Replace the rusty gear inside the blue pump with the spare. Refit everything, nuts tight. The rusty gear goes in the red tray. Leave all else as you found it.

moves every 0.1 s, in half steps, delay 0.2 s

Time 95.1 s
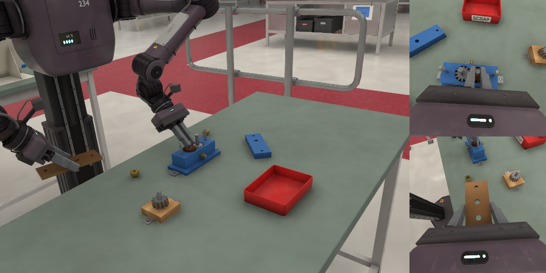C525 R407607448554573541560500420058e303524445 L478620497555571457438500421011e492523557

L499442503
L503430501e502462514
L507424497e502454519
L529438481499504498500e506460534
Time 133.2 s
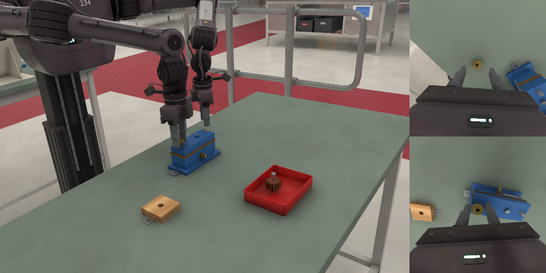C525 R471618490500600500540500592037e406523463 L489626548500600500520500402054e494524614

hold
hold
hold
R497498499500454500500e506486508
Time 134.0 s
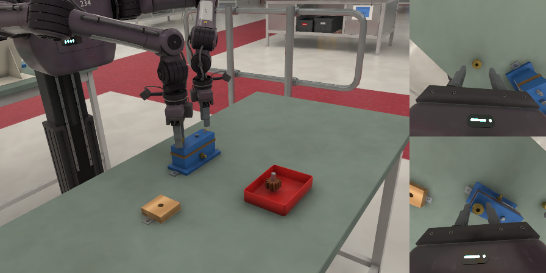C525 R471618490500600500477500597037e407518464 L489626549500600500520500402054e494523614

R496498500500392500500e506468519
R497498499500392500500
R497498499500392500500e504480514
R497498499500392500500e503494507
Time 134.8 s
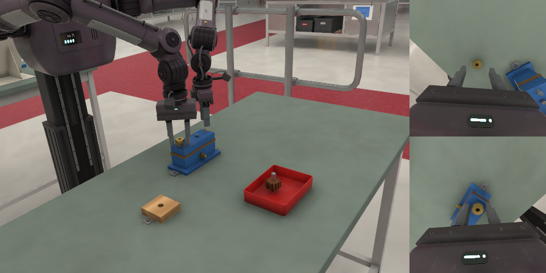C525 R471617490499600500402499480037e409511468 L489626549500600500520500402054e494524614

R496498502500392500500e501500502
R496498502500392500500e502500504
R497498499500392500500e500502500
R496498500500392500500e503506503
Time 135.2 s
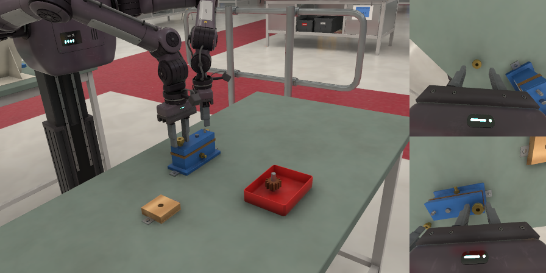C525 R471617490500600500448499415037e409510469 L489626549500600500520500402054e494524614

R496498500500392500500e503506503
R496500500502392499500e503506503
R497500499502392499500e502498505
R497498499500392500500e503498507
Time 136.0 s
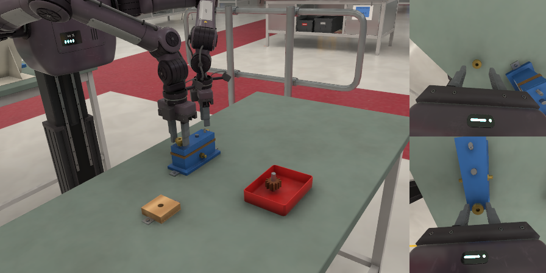C525 R471617490500600500589500454037e409510468 L489626549500600500520500402054e494524614

R496498500500392500463e505482515
R496496500500392500500
R496498502500406500500
R498498501500482500500
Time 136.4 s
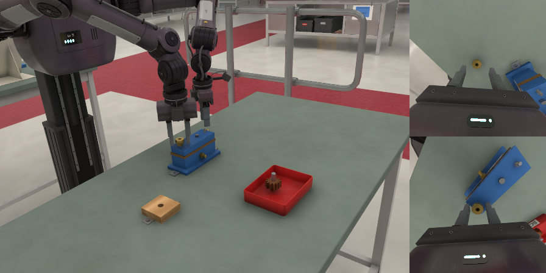C525 R471617490500600500591501541032e409506471 L489626549500600500520500402054e494524614

R497498499500564500500
R497498499501602497500
R497498499499610498500
R497498499500610500500
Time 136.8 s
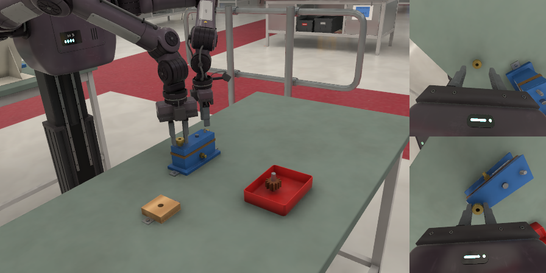C525 R471617490500600500600500498025e409508469 L489626549500600500520500402054e494524614

R497498499500608500500
R497498499500608500500
R496498500502608499500
R496498500500608500500
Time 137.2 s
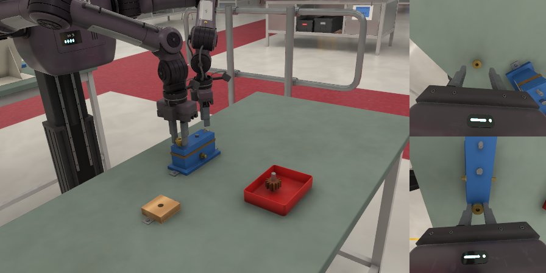C525 R471617490500600500574500432025e408516466 L489626549500600500520500402054e494524614

R496498500500608500500
R496498500500608500500e501514497
R496498500500608500500e503500503
R496498500500608500500e503502503
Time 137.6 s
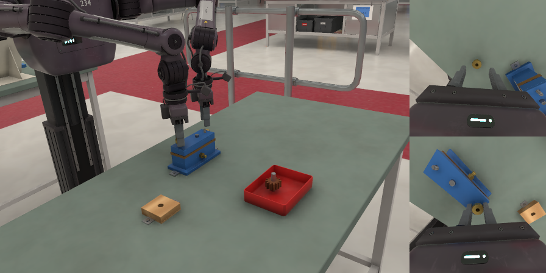C525 R471617490500600500491500400025e407521463 L489626549500600500520500402054e494524614

R496498500500608500500e503500503
R496498500500608500500e503498507
R496498500500608500500e502506505 Le503502497
R496498502500608500500e503502503
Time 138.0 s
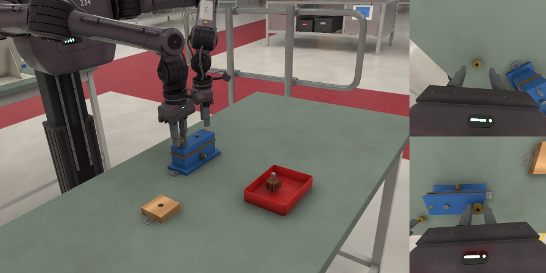C525 R471617490500600500421500439025e407521463 L489626549500600500520500402054e494524614

R496498502500608500500e505496507 L497498499
R496498502500608500500e503504507
R496498502500608500500e503502503
R496498502500608500500e502506505
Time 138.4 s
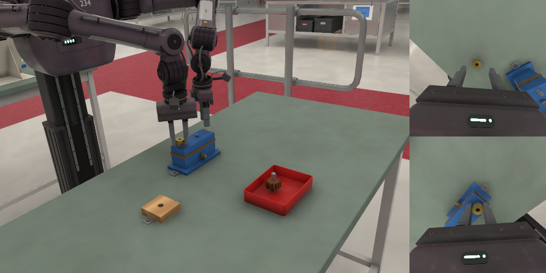C525 R471617490500600500400500506025e407521463 L489626549500600500520500402054e494524614

R496498502500608500500e504506505 Le504498494
R498498501500608500500e505498507
R498498501500608500500e504502505
R498498501500608500500e503504503
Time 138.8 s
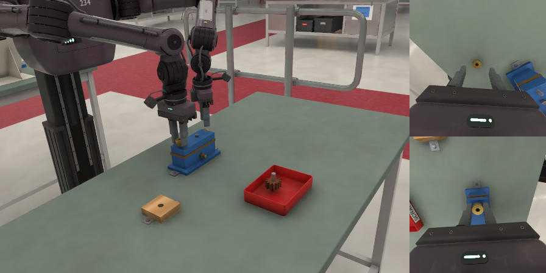C525 R471617490500600500436500577025e407521463 L489626548500600500520500402054e494524614

R498498501500608500512e503508503
R498498501500608500500e504502505
R498498501500602500500e504504505
R497498499500562500500
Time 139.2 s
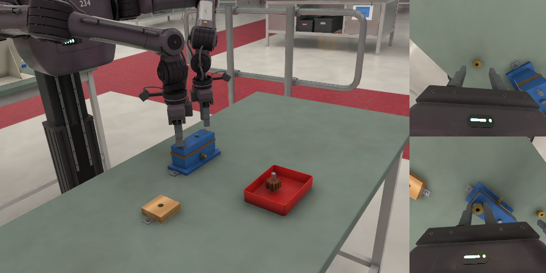C525 R471617490500600500513500599025e407522463 L489626549500600500520500402054e494524614

R496500500500522500500
hold
hold
R496498500
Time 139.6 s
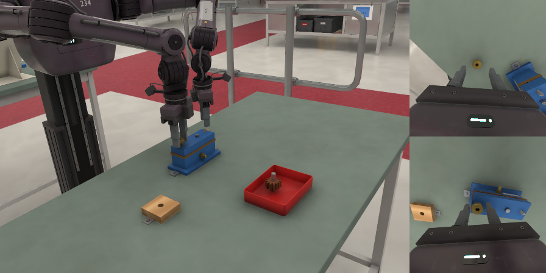C525 R471617490500600500540500592037e407522463 L489626549500600500520500402054e494524614

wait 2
R497498499500454500500
R496498500500408500500
R496498502500392500500e506466513
R496498502500392500500 Le499496494
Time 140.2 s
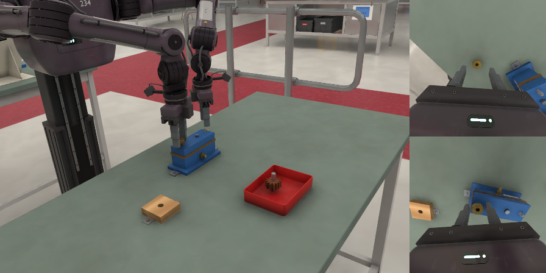C525 R471617490500600500507500600037e407520464 L489626549500600500520500402054e494524614

R496498500500392500500
R497498499500394500500
R497500499500392500500
R497498499500392500500e503482512
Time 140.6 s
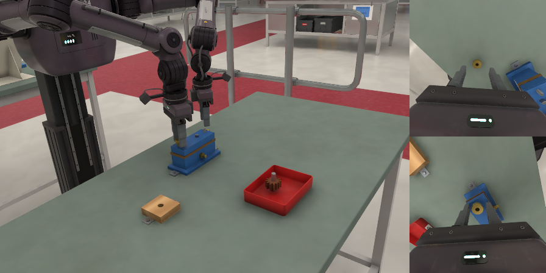C525 R471617490500600500432500573037e408513467 L489626549500600500520500402054e494523614

R496498500500392500500e503494507
R496498502500392500500e501502502
R496498502500392500500e503508503
R497500499500392500500e504506505
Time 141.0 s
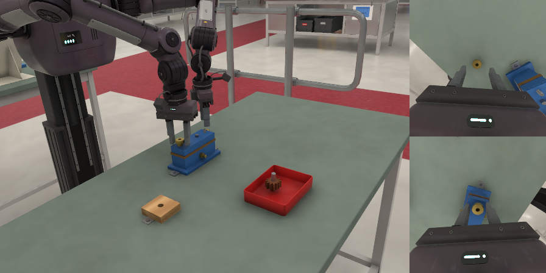C525 R471617490500600500401500511037e409510468 L489626549500600500520500402054e494523614

R497498499500392500500e501500502
R497498499500392500500e502500504
R497498499500392500500e502498505
R496498502500392500500e504506505
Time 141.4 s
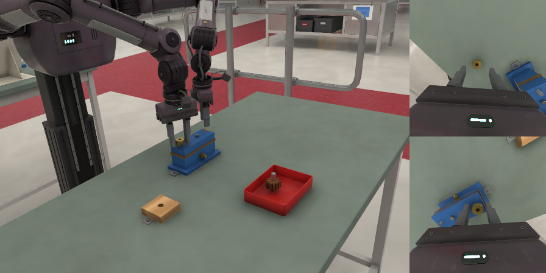C525 R471617490500600500424500435037e409510468 L489626549500600500520500402054e494523614

R496498502500392500500e503508501
R497500499502392499500e503506503
R497500499502392499500e501500502
R496498500500392500500e502500504
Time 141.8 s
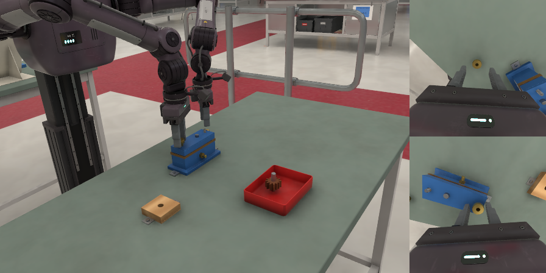C525 R471617490500600500507500400037e409510468 L489626549500600500520500402054e494523614

R496498500500392500500e502498505
R496498502500392500500e505504507
R496498500500392500500e503508501
R496498500500392500500e503508503
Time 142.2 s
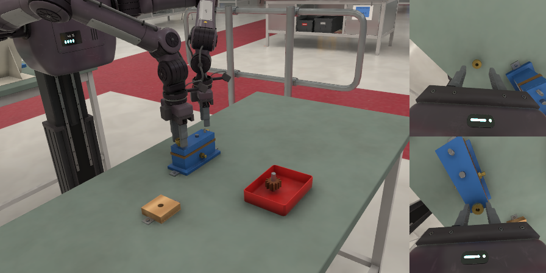C525 R471617490500600500571500429037e409510469 L489626549500600500520500402054e494523614

R497498499500392500500e503498507
R498498501500392500463
R496498500500392500500
R496498500500408500500
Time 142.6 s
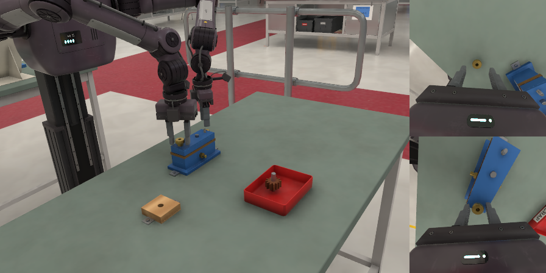C525 R471617490500600500599500513037e409508470 L489626549500600500520500402054e494523614

R498498501500482500500
R497498499500564500500
R497500499501602497500
R497500499501610497500
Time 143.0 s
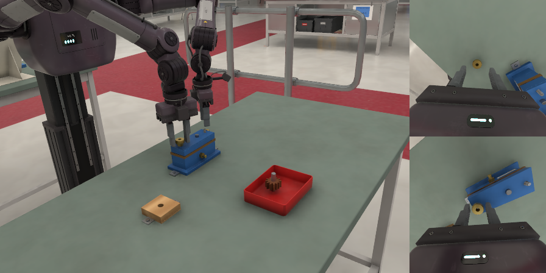C525 R471617490499600499593501538026e409507471 L489626549500600500520500402054e494523614

R497500499500610500500
R497500499500610500500
R497500499499608498500
R497500499500608500500
